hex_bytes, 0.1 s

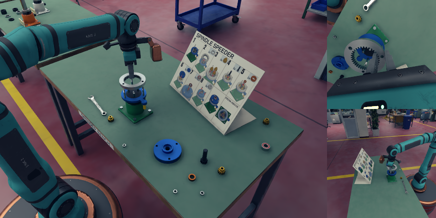R -143 610 919, 1 100 -1, -20 2 98, 20. Camera 789, 0 66 75, 100 1 0

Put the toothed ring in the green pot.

7FF8008347E681F81DFFF
